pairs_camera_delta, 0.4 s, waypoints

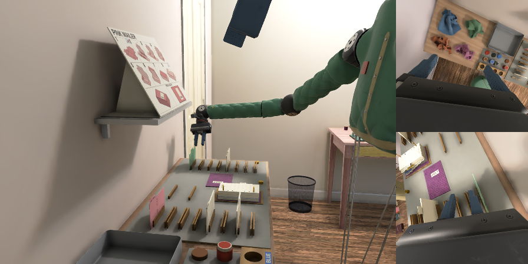R 7 63 1761, -11 85 -51, -93 9 35, 30. L 37 -91 274, -35 91 21, 4 -20 98, 110. Base. Camera 573, -1 -98 -21

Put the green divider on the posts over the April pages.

R: position x=-31 y=+12 z=+48 rotation rx=+8.4 ry=-9.8 rz=+4.0 | L: position x=+0 y=+0 z=+0 | base forward=+0 left=+0 turn_left=+0.0
